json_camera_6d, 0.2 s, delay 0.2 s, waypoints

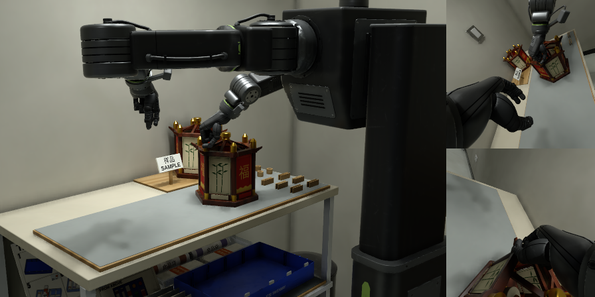R -36 4 1504, -1 98 22, -99 -4 16, 0, tips 29 55 86, 17 35 53, 5 34 53, -8 32 50, -19 32 46. L -182 -64 1310, 1 98 22, -9 22 -97, 34, tips 13 -16 104, 20 -63 106, 5 -63 105, -8 -34 56, -18 -33 50. Base. Camera 507, 0 -98 -22
{"right": {"position": [-0.036, 0.004, 1.504], "rotation": [-0.161, 0.217, -0.963, -0.987, -0.042, 0.155], "gripper": 0.000, "thumb": [0.029, 0.055, 0.086], "index": [0.017, 0.035, 0.053], "middle": [0.005, 0.034, 0.053], "ring": [-0.008, 0.032, 0.050], "little": [-0.019, 0.032, 0.046]}, "left": {"position": [-0.182, -0.064, 1.310], "rotation": [0.996, 0.011, -0.086, -0.086, 0.219, -0.972], "gripper": 0.034, "thumb": [0.013, -0.016, 0.104], "index": [0.020, -0.063, 0.106], "middle": [0.005, -0.063, 0.105], "ring": [-0.008, -0.034, 0.056], "little": [-0.018, -0.033, 0.050]}, "base": [0.000, 0.000, 0.000]}

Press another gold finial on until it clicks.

{"right": {"position": [-0.032, -0.020, 1.498], "rotation": [-0.160, 0.216, -0.963, -0.987, -0.030, 0.158], "gripper": 0.000, "thumb": [0.030, 0.056, 0.086], "index": [0.017, 0.036, 0.054], "middle": [0.005, 0.034, 0.054], "ring": [-0.009, 0.032, 0.050], "little": [-0.018, 0.031, 0.046]}, "left": {"position": [-0.182, -0.065, 1.310], "rotation": [0.997, 0.010, -0.081, -0.081, 0.217, -0.973], "gripper": 0.034, "thumb": [0.013, -0.016, 0.104], "index": [0.019, -0.062, 0.106], "middle": [0.005, -0.063, 0.106], "ring": [-0.008, -0.034, 0.056], "little": [-0.017, -0.033, 0.050]}, "base": [0.000, 0.000, 0.000]}
